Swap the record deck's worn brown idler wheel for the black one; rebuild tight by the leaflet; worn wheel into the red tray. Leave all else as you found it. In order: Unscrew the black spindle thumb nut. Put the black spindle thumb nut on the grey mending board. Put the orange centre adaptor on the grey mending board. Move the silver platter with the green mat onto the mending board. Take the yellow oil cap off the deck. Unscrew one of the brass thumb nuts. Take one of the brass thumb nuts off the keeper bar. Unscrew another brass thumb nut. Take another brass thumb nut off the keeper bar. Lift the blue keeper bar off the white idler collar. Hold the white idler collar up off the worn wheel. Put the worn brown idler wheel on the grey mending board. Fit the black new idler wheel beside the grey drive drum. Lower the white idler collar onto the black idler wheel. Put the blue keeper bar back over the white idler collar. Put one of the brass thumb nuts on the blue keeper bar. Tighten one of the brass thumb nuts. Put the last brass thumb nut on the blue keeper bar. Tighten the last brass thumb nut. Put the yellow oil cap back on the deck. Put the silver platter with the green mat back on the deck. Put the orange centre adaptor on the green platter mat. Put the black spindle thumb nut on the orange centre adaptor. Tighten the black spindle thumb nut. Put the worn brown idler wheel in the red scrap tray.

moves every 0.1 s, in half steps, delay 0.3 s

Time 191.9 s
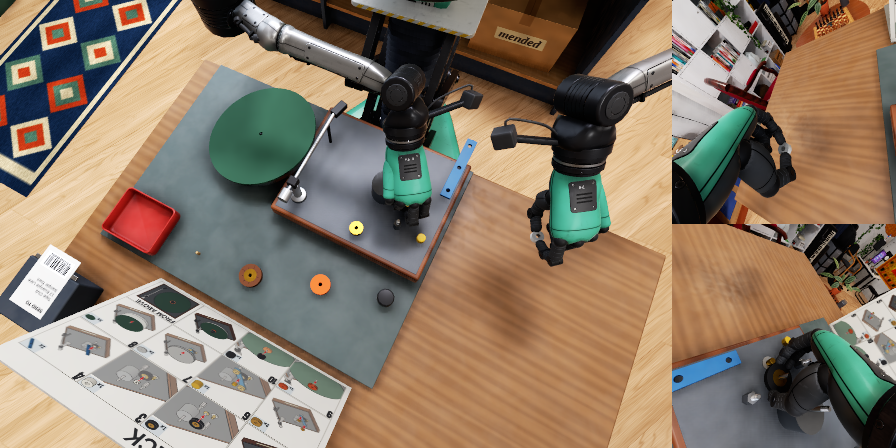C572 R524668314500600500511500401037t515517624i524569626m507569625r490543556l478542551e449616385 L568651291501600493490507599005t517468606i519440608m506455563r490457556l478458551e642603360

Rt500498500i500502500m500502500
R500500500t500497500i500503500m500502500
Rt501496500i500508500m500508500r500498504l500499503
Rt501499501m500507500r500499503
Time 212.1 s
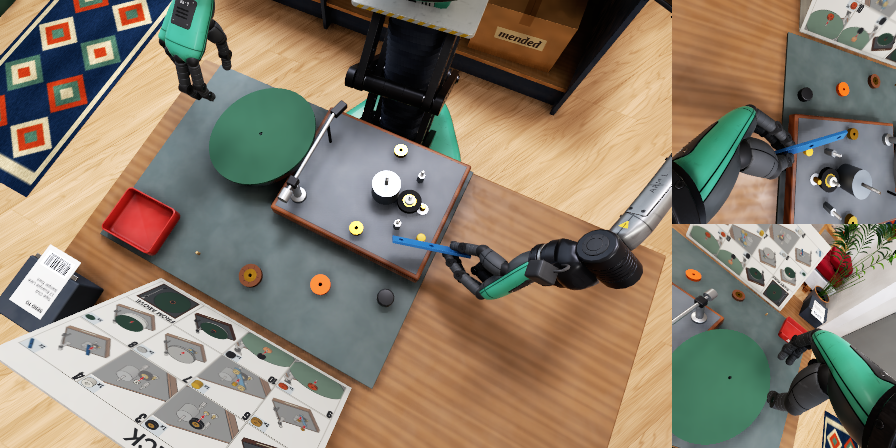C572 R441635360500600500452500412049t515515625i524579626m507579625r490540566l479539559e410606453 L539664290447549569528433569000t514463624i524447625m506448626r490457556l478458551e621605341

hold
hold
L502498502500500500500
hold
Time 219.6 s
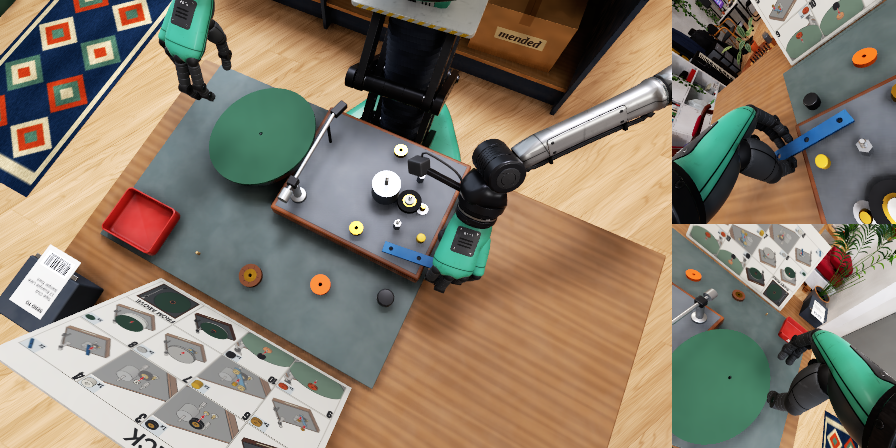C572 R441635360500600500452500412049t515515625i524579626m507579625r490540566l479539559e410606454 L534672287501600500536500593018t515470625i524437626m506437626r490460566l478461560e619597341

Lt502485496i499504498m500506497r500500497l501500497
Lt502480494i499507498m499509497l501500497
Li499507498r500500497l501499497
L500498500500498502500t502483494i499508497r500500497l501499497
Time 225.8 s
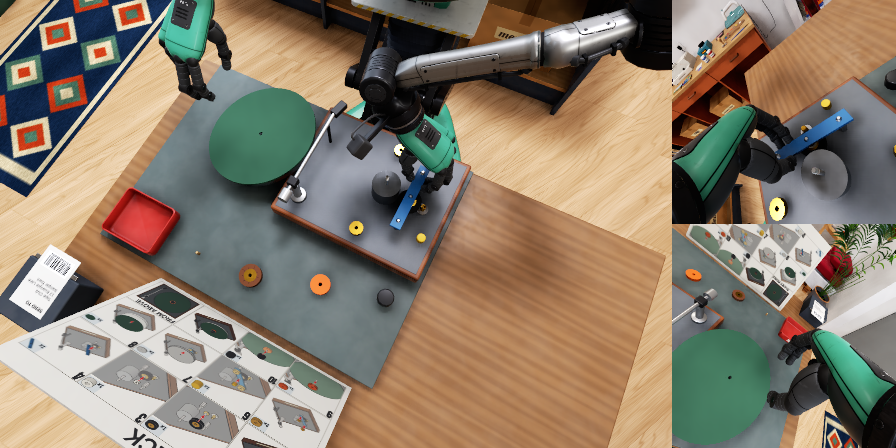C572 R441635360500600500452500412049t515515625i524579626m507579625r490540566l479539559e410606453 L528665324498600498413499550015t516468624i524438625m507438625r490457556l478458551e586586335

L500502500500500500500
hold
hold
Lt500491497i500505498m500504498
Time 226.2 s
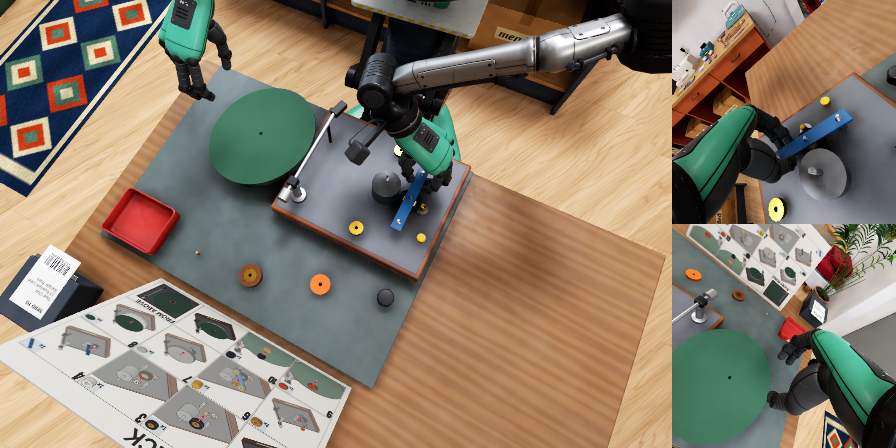C572 R441635360500600500452500412049t515515625i524579626m507579625r490540566l479539559e410606453 L528666324499600499413500550015t516468624i523438626m506438626r490457556l478458551e585587335

Lt500499500i500499500m500500501
Lt500501500m500499500
Lt500501500i500498500m500498500
Lt500502500i500498500m500498499
Lt500502500i500497500m500497500
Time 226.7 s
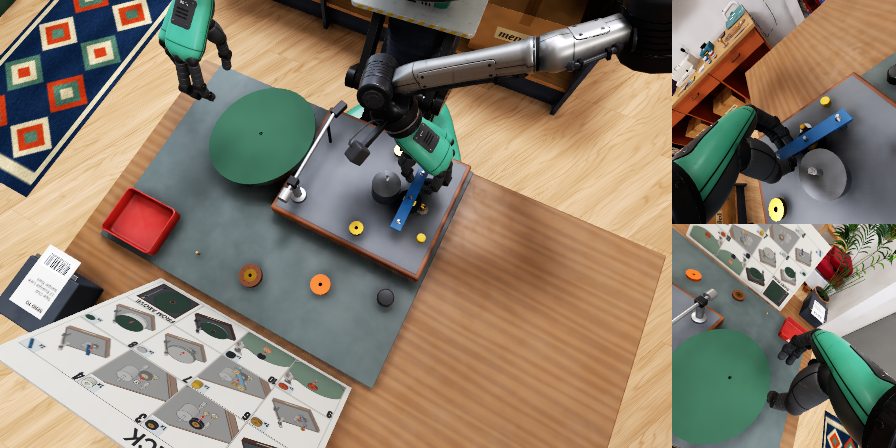C572 R441635360500600500452500412049t515515625i524579626m507579625r490540566l479539559e410606453 L528666324499600499413500550018t515470625i523437626m506437627r490457556l478458551e585587335

Lt500508500i500493500m500492500r500501504l500501503
Li500493500m500492500
Lr500503504l501502506
Lr500501505l500501503
Lr500501505l500500503
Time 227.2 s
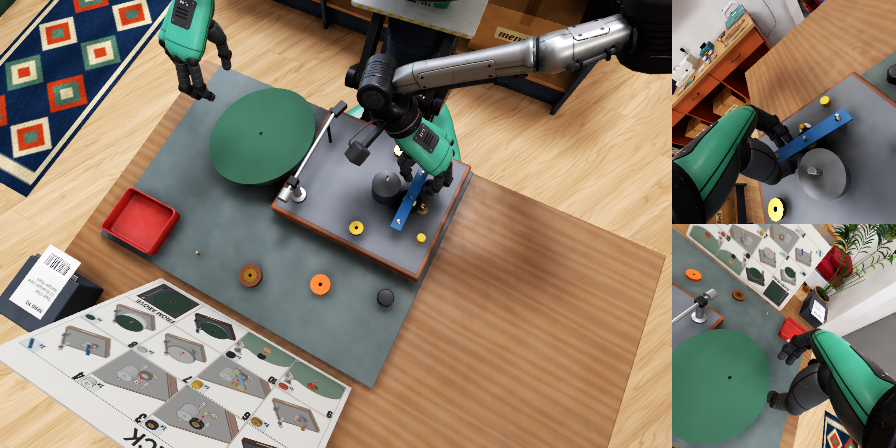C572 R441635360500600500452500412049t515515625i524579626m507579625r490540566l479539559e410606453 L528666324499600499413500550025t515473625i523433626m506433626r490457557l478459552e585587335

Lr500500504l500500502
L500492500
L500482500r500500501
L500474500r500500501l501500501
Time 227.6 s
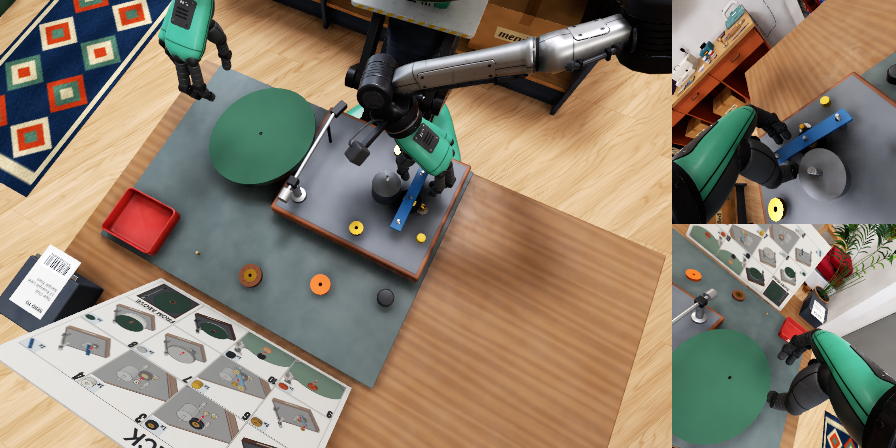C572 R441635360500600500452500412049t515515625i524579626m507579625r490540566l479539559e410606453 L528666324499600499413500550036t515478625i523428626m506427626r490460564l478460557e585587335

L500468502
L500464504502486500500e496468512
L498460508502464500500l500501501e478464515
L494462514502438500500e472474511
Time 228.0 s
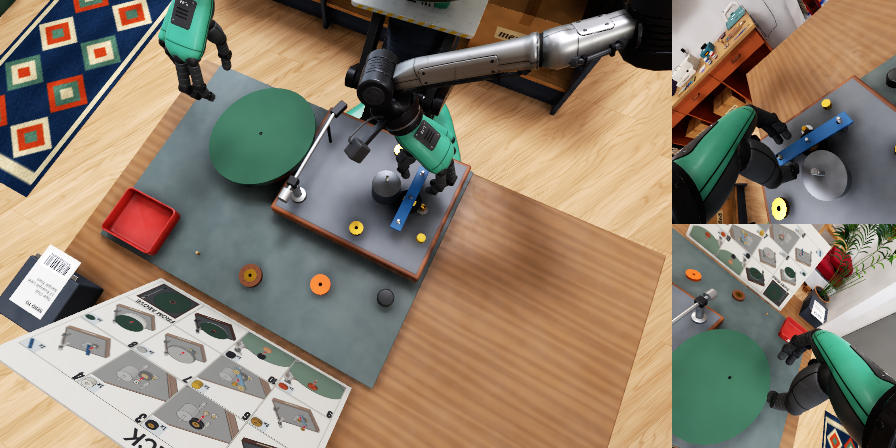C572 R441635360500600500452500412049t515515625i524579626m507579625r490540566l479539559e410606453 L528663324499600499413499550036t515479625i523428626m506427626r490460566l479460559e586585336

L493474520502416500500e464478511
L493484520502404500500e468488507
L493492522502398500500e482502501
L493498522504398500500e500514494
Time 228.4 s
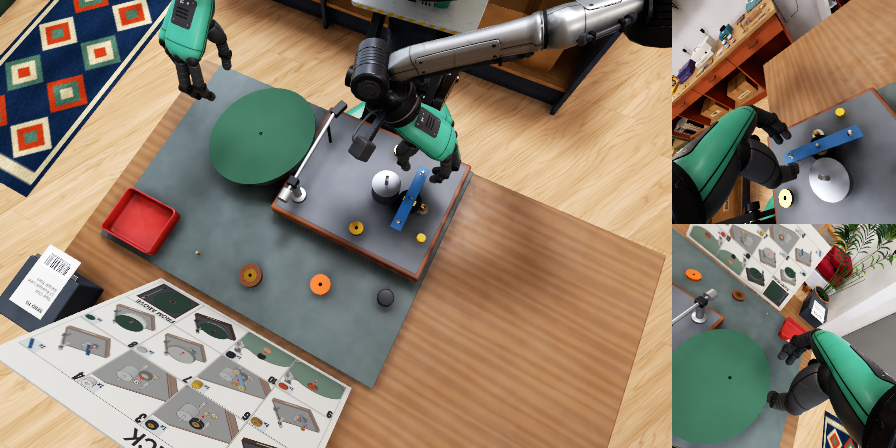C572 R441635360500600500452500412049t515515625i524579626m507579625r490540566l479539559e410606454 L528655326499600499402499520036t515479625i523428626m506427626r490460566l479461560e581579338

L493500522504398502500e512512494
L495500520502398502500e532520489
L495500520502398502500e546518491
L495500522502398502500e556510496
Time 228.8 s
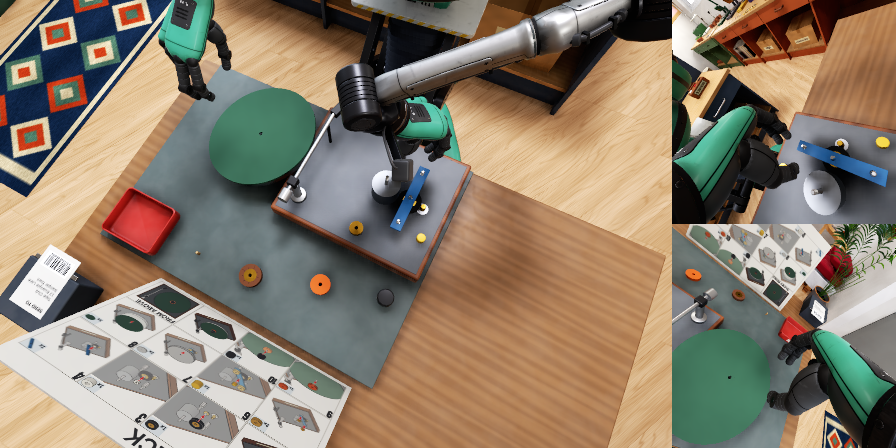C572 R441635360500600500452500412049t515515625i524579626m507579625r490540566l479539559e410607453 L526654331500600499413500451036t515479625i523428626m506427626r490460566l478461560e580580338

L495500522502396502500e564500504
L495500522502396502500e576498510
L493502520502398502500e582506511
L495502520502398504500e593516515
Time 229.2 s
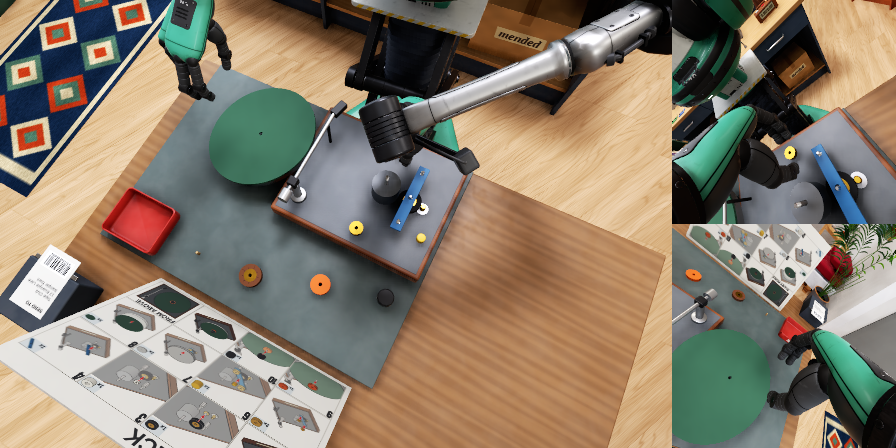C572 R441635360500600500452500412049t515515625i524579626m507579625r490540566l479539559e410606454 L525653336501600499467499406036t515479625i523428626m506427626r490460566l478461560e590581337

L497506520502398504500e597522521
L497510518502400504500e597530525
L496516514502402504500e587536527
L496516510502416504500e569530526
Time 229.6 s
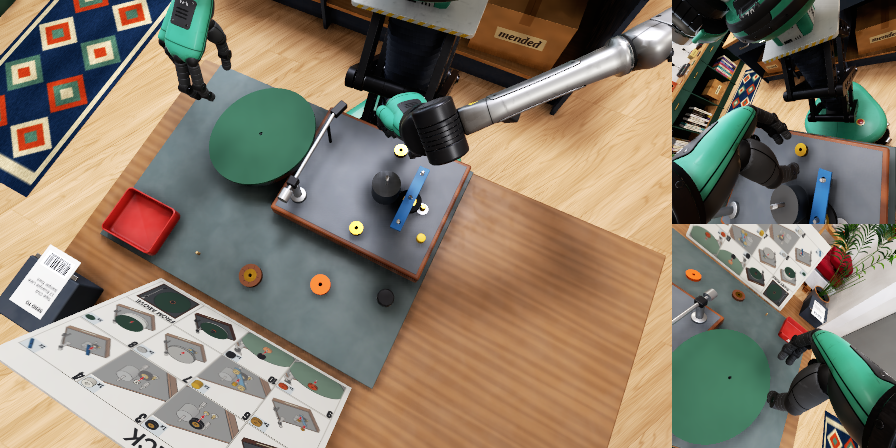C572 R441635360500600500452500412049t515515625i524579626m507579625r490540566l479539559e410606454 L523654340501600499538499408036t515479625i523428626m506427626r490460566l478461560e608583341

L498516508500436502500e549524520
L498512504500458502500
hold
hold
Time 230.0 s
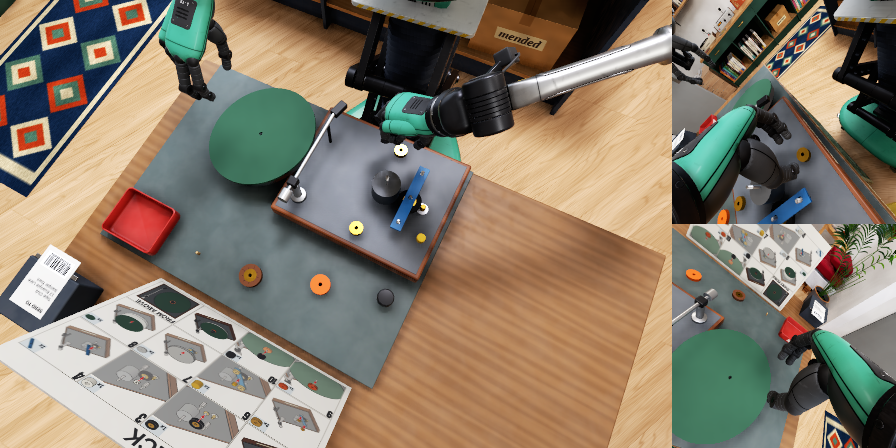C572 R441635360500600500452500412049t515515625i524579626m507579625r490540566l479539559e410606454 L523657342501600500586500449036t515479625i523428626m506427626r490460566l478461560e622589345

hold
L498520502
L496538502e494514490
L496544502e494522488
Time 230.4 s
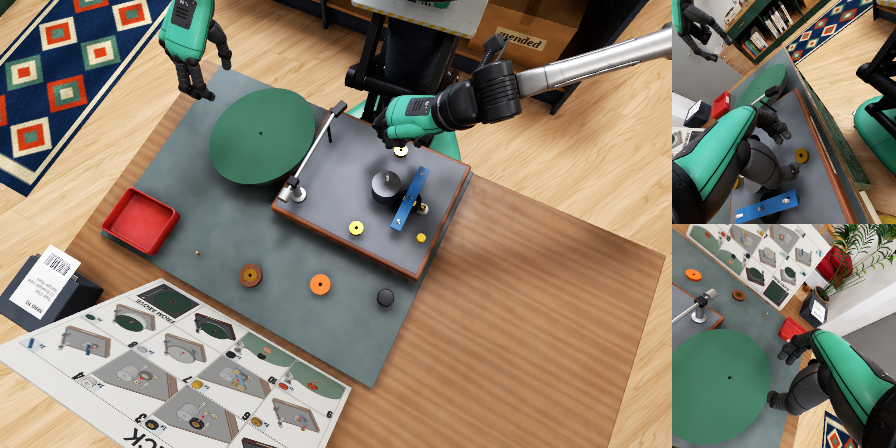C572 R441635360500600500452500412049t515515625i524579626m507579625r490540566l479539559e410606453 L522658343500600500592500460036t515479625i523428626m506427626r490460566l478461560e623590346

L498538502e496524490
L500528500498498500500
L500520500
L500516502
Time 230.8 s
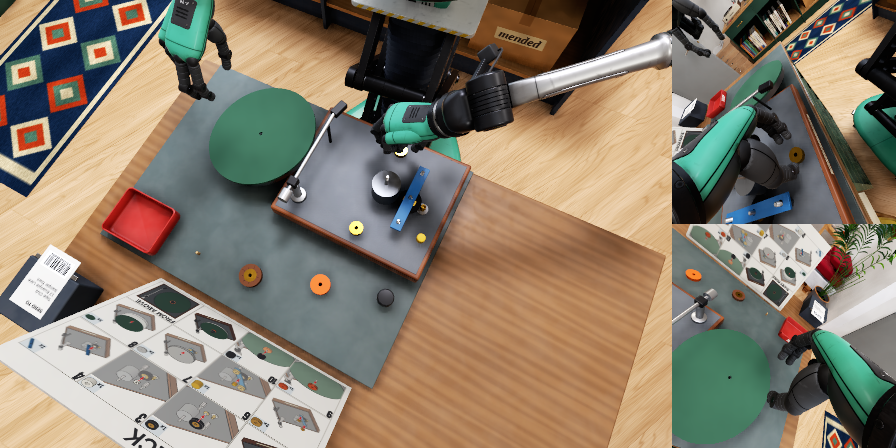C572 R441635360500600500452500412049t515515625i524579626m507579625r490540566l479539559e410606454 L522665343500600500592500460036t515479625i523428626m506427626r490460566l478461560e622593344

L500514500
L500510500
hold
Lt499500500
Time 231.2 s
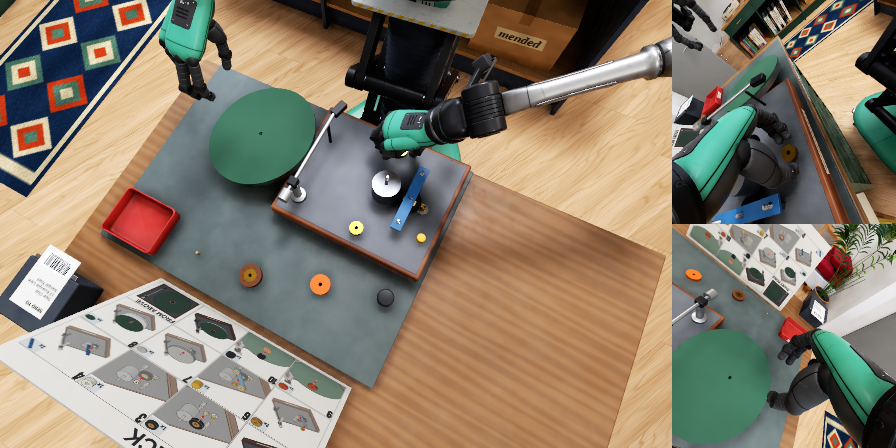C572 R441635360500600500452500412049t515515625i524579626m507579625r490540566l479539559e410606454 L522670343500600499592500461036t515479625i523428626m506427626r490460566l478461560e621594343

Li501500500
Lt499497500i501503500m500504500
Lt499495500i500506500m500506500
L502504500
Lt500494500i500506500m500506500
Lt500494500i500506500m500506500
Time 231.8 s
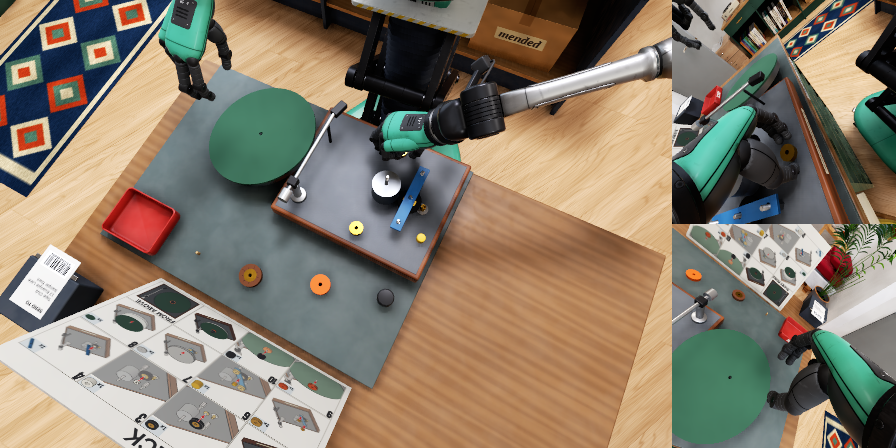C572 R441635360500600500452500412049t515515625i524579626m507579625r490540566l479539559e410606454 L521670343500600499592500461036t516479625i524428626m506428626r490460566l478461560e621594343

Lt500493500i500506500m500506500
Lt500492499i500507499m500506499
Lt500491499i500507499m500506499
Lt500495499i500504500m500506500
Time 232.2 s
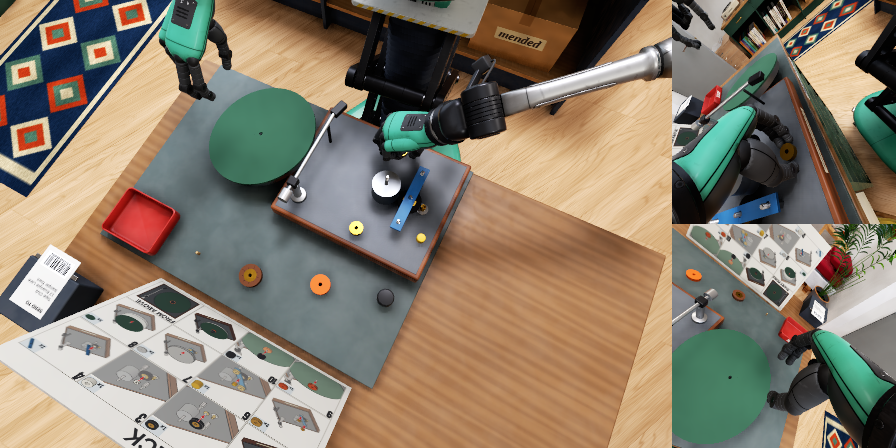C572 R441634360500600500452500412049t515515625i524579626m507579625r490540566l479539559e410606454 L522670343500600499592499461025t515477625i524437626m506437626r490460566l478461560e621594343

Lt500492498i499501499m500501499
Lt500486497i499503499m500503498r500500498l500499498
Lt501480495i499506498m500505497r500500497l501500497
Li499507498m500506497r500500497l501499497
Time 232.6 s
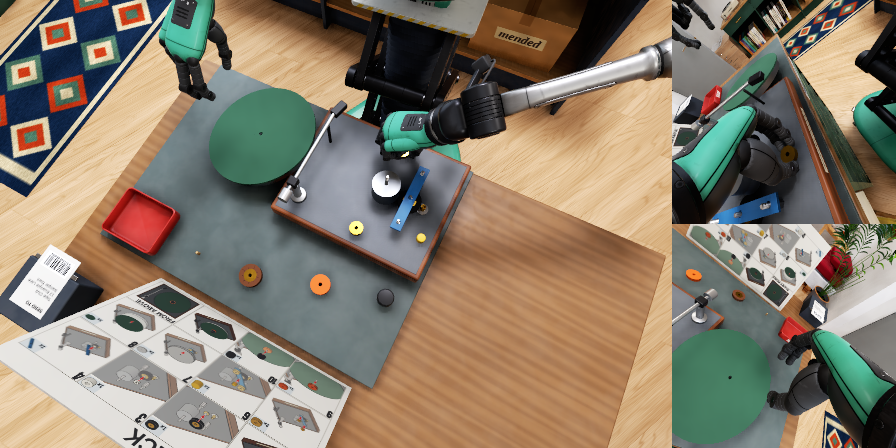C572 R441634360500600500452500412049t515515625i524579626m507579625r490540566l479539559e410606454 L522670343501600499592499461019t516476625i524442626m506442626r490460566l478461560e621594343

L498498502t501481495i498508497m500507497r500500497l501499497
L498490502r500500497
L500484500r500500497l500500498
L500478500r500500497l500500498
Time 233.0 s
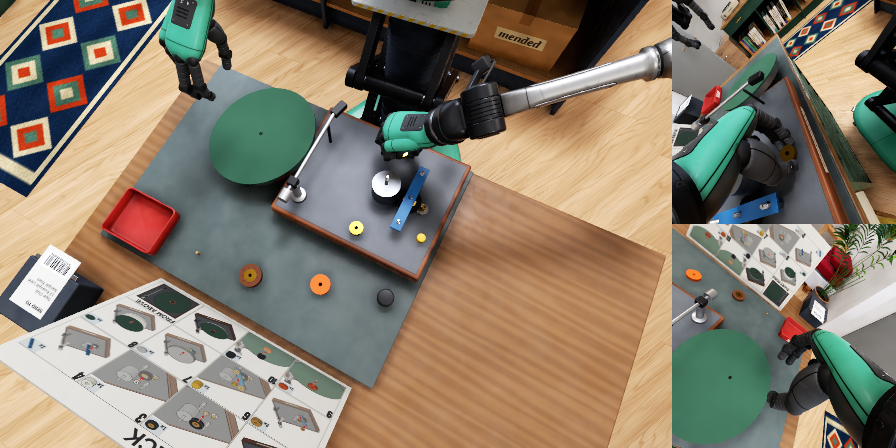C572 R441634360500600500452500412049t515515625i524579626m507579625r490540566l479539559e410606454 L522670343500600499592499461017t515474625i524441626m506441625r490460563l479460557e621594343

L500470500
L502462500r500499497l500499498
L508458492502496500500
L511458482500492500500
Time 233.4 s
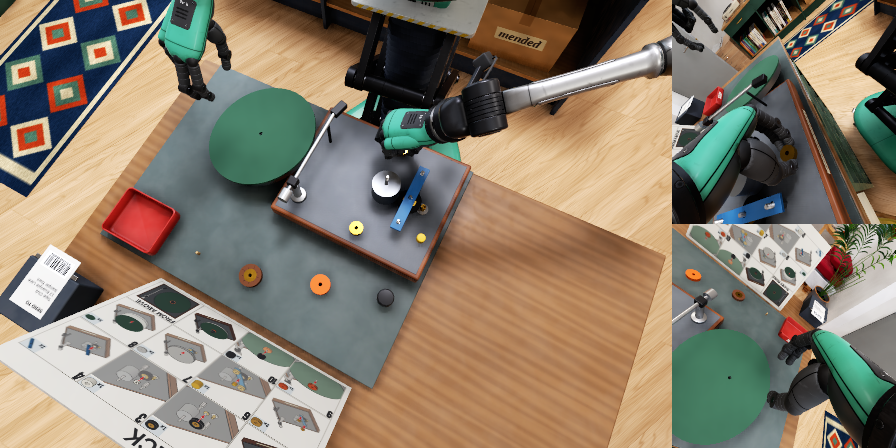C572 R441635360500600500452500412049t515515625i524579626m507579625r490540566l479539559e410606454 L521667343500600499592500461017t515473625i524441626m506441625r490460560l479460554e622593344

L519470469500486500500r500499499l500499498
L525484459500482500500
L529494455502480500500
L529498453500480500500r499499499
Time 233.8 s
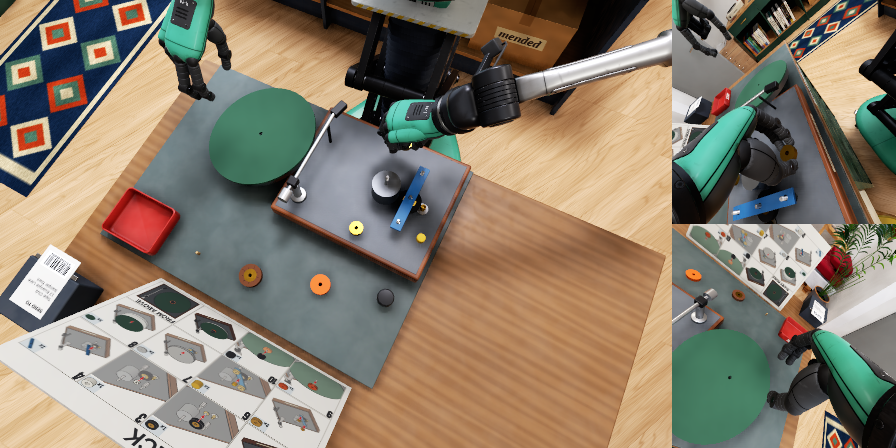C572 R441635360500600500452500412049t515515625i524579626m507579625r490540566l479539559e410606454 L523658341500600499593500464017t515473625i524441626m506441625r490459557l478459552e626593347

L527500459500480500500
L521500465500484500500
L511500480500490498500
hold
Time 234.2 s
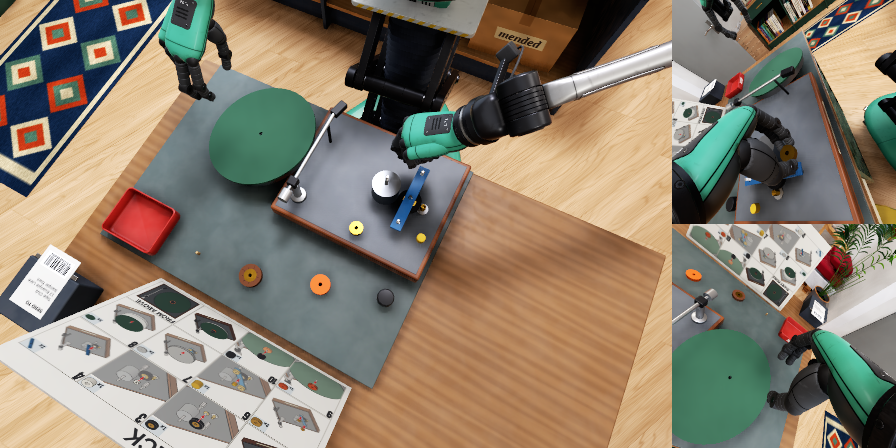C572 R441635360500600500452500412049t515515625i524579626m507579625r490540566l479539559e410606454 L529657331500600500598500478017t515473625i524441626m506441625r490458556l478458551e631595350

L500498500
hold
L500500502
L496504504500500502500
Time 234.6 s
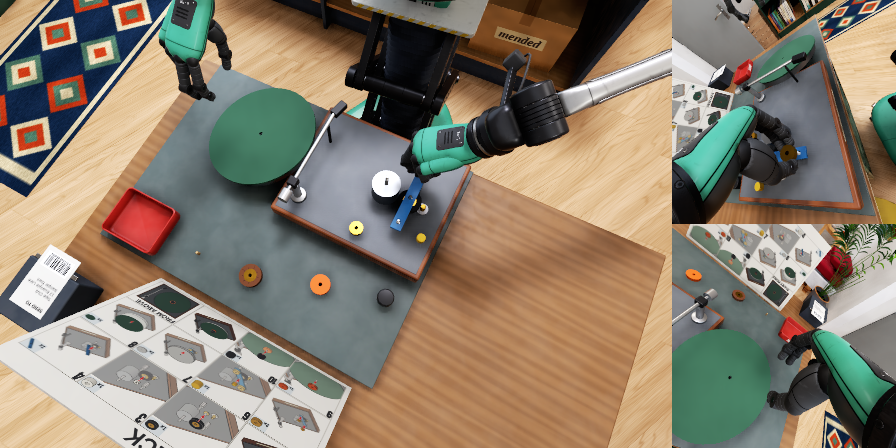C572 R441635360500600500452500412049t515515625i524579626m507579625r490540566l479539559e410606454 L531657328501600500599499484017t515473625i524441626m506441625r490458556l478458551e632595351

L492510506500500504500
L492512504
L496514502
L500512500
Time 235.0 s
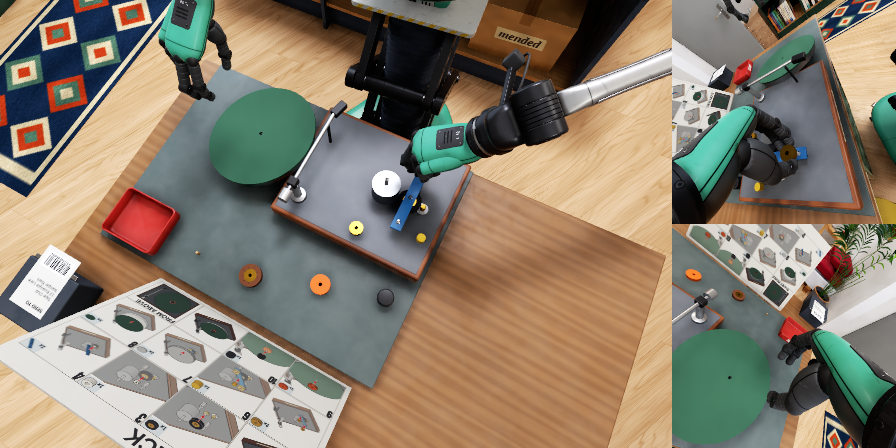C572 R441635360500600500452500412049t515515625i524579626m507579625r490540566l479539559e410606454 L530658328500600500599500484017t515473625i524441626m506441625r490458556l478458551e632596351

L502510500
L502508500
L500510500
L500510500t502483496m499508496r500499500
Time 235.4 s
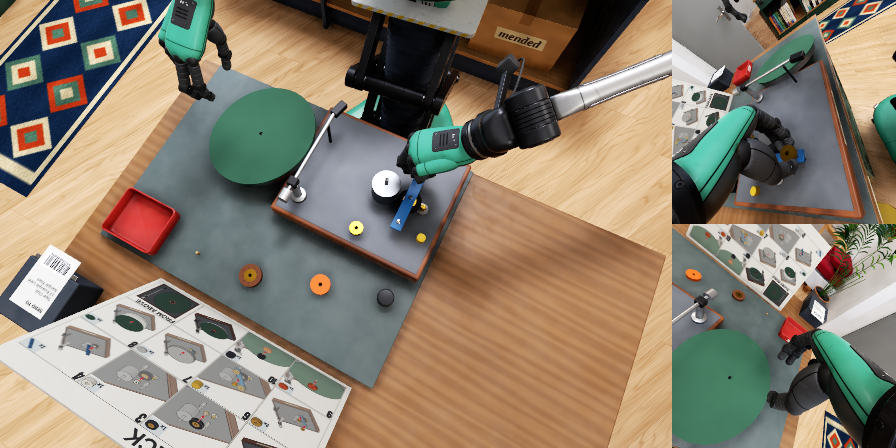C572 R441635360500600500452500412049t515515625i524579626m507579625r490540566l479539559e410606454 L529661329499600500599501484017t515473625i524441626m506441625r490458556l478458551e631596350

L500508500
hold
L500502502
hold
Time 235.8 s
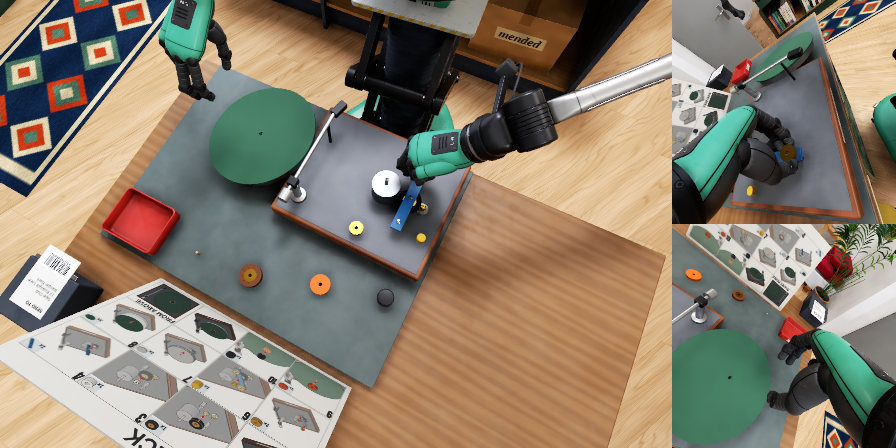C572 R441635360500600500452500412049t515515625i524579626m507579625r490540566l479539559e410606454 L529662328499600500599501484017t515473625i524441626m506441625r490458556l478458551e631597350

hold
L502502500500544498500e481518479
L502502502498586496500
L502504502498608498500
L502502502500610498500
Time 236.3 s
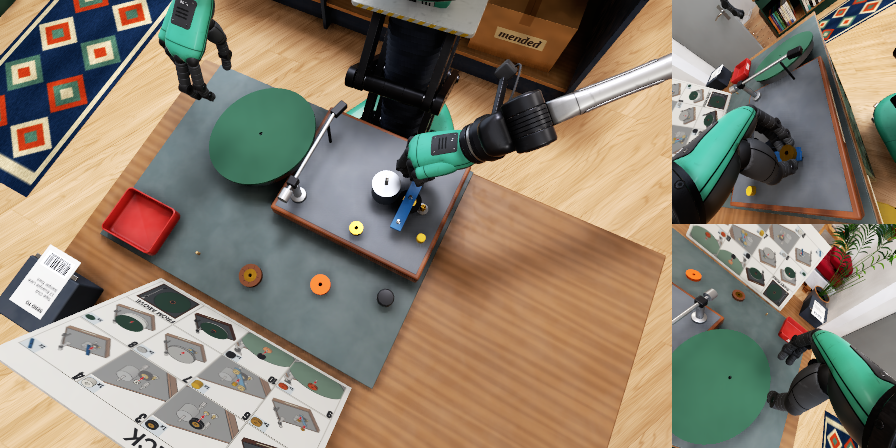C572 R441634360500600500452500412049t515515625i524579626m507579625r490540566l479539559e410606454 L530663328499600499597500474017t516472625i524441626m505441625r490457556l478458551e630598348

L502502502500612498500
L502502502500612498500t500485496i498510497m501508497e405494459
L502502502500612500500
L502502500500610498500e405486475
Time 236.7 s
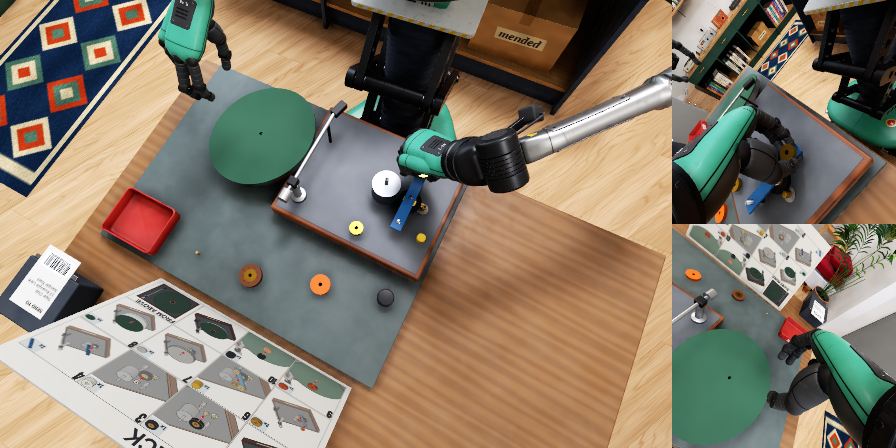C572 R441635360500600500452500412049t515515625i524579626m507579625r490540566l479539559e410606453 L530663329500600499551500414016t517472625i524441626m505441625r490457556l478458551e614599339

L500502500498610498500
L500502500498610498500
L500502500498610498500t498484496e432488494
L498502498498610498500e438468502
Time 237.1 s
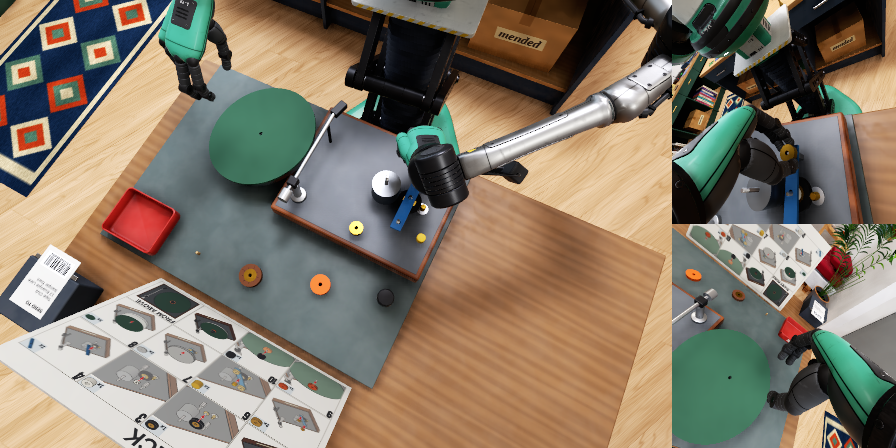C572 R441635360500600500452500412049t515515625i524579626m507579625r490540566l479539559e410606453 L530663329499600500476500403017t517473625i524441626m506441625r490457556l478458551e597597333

L496500498498612498500e448452508
L496500500498612498500e458444515
L496500500498610500500e477448517
L494500500498610500500
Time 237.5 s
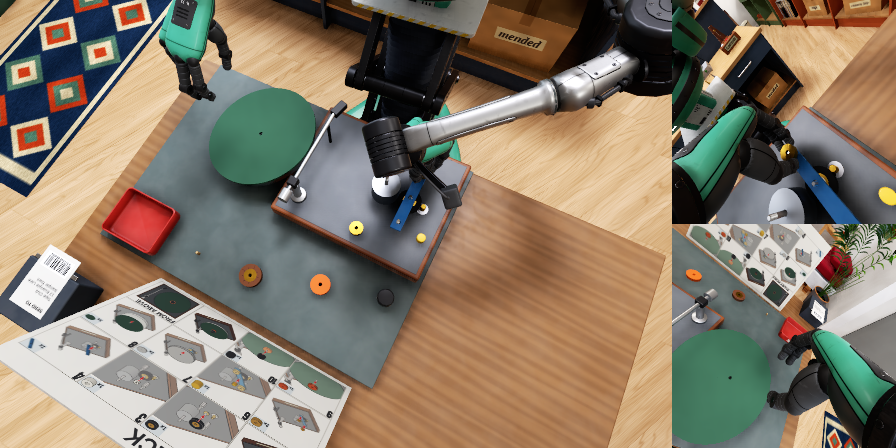C572 R441635360500600501452500412049t515515625i524579626m507579625r490540566l479539559e410606453 L531663328500600501415500448017t517473625i524440626m506441625r490457556l478458551e585592333

L494500500498610500500e508474510
L494500500498612500500
L494500500498612500500t497486496i498511496
L492500502498610500500
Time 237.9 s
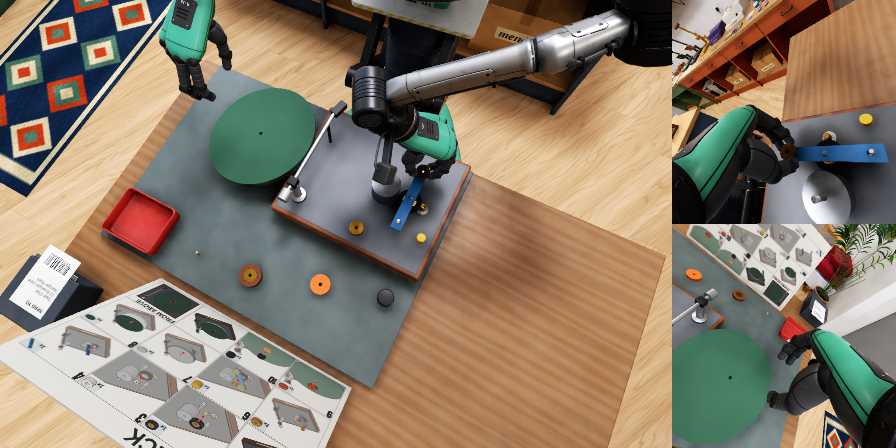C572 R441634360500600500452500412049t515515625i524579626m507579625r490540566l479539559e410606453 L531663328500600501403500523017t517471625i524439626m506440626r490457556l478458551e583584336

L492500502498610500500
L494500502498612502500
L494498504498612502500t502487496
L494498504498610502500
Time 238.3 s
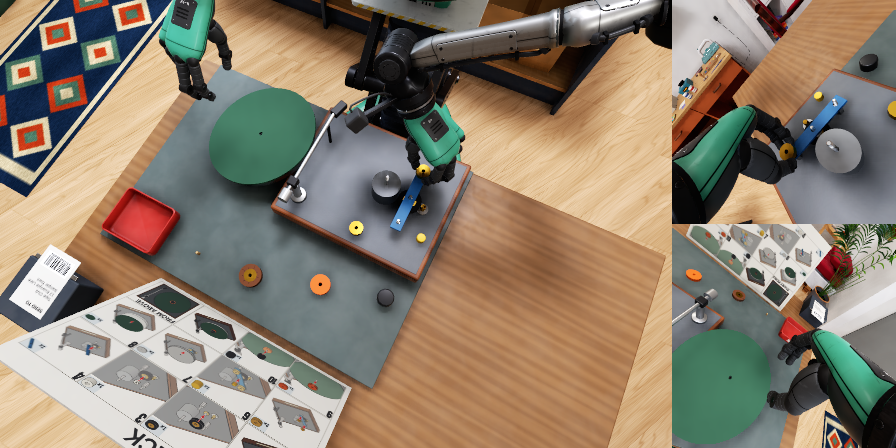C572 R441635360500600500452500412049t515515625i524579626m507579625r490540566l479539559e410606454 L530663327501600501447500585017t513471625i524440626m506439626r490457556l478458551e594581338

L496500504498610500500e621552532
L496498504498604500500e619572536
L498498504496568502500t504485497
L498498504498528504500m499511496
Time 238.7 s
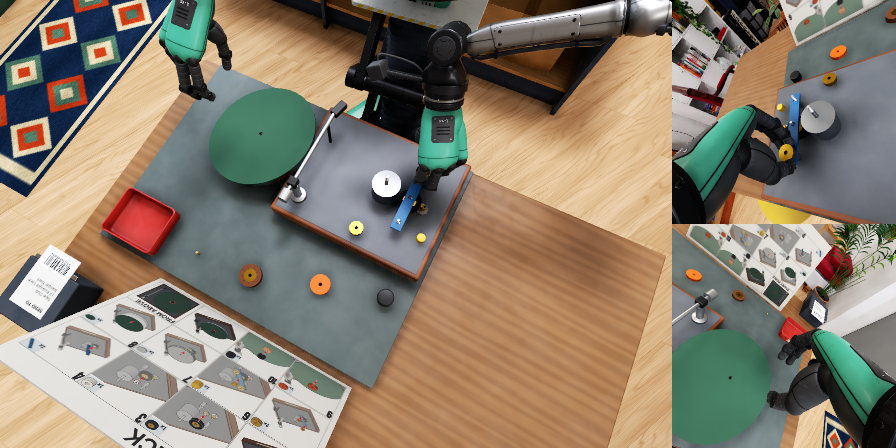C572 R441635360500600500452500412049t515515625i524579626m507579625r490540566l479539559e410606454 L530663328501600501521499598017t513472624i524441625m506439626r490457556l478458551e616586343

hold
hold
L498498504500498500500t502488497i499507498m500507497
L500498504500494500500t501496499i500502499m500502499
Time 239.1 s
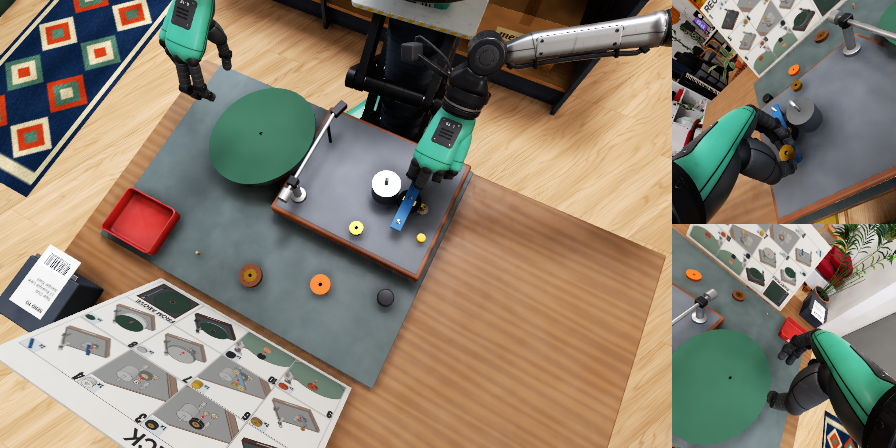C572 R441634360500600500452500412049t515515625i524579626m507579625r490540566l479539559e410607453 L530663328500600499550500587017t514472625i524441625m506440626r490457556l478458551e625593347

L500496504500486500500t500501500i500499500m500499500
L498494504500474502500t500502500m500499500
L498494504502452502500t500502500i499499500m500499500
L500494504502430500500t500503500i499498500m500499499
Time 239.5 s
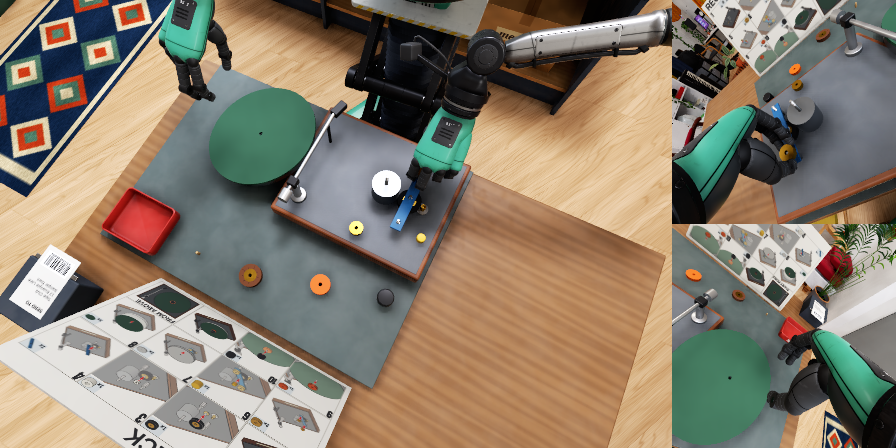C572 R441635360500600500452500412049t515515625i524579626m507579625r490540566l479539559e410607453 L530663328501600499546500589019t514473625i525440626m505439626r490457556l478458551e625592346

L500496502502410500500t500505500i499493500m500495499r500501501l500501501
L500498502500398500500t501505500i499490499m501492498r500500503l501503503
L500498502502392500500t501502499m501492498r500501504l500501504e393488469
L500498500502392498500t501500499i500496499m501496499r500503505l500501503
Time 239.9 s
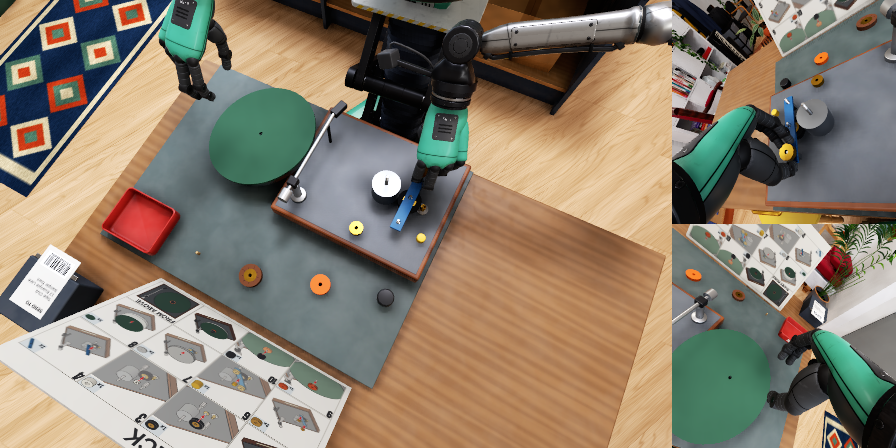C572 R441635360500600500452500412049t515515625i524579626m507579625r490540566l479539559e410607453 L530662328500600500511500599025t514476625i524437626m505435627r490457556l478458551e617590342

L498498500502392498500i501500500m501500500r500503504l501501505e408480491
L500502502502390498500t500499500m500502501r500502504l501501504e416468503
L498498500500390500500r500500502l501500504e436478504
L500498498502390500500r500500502l500500502
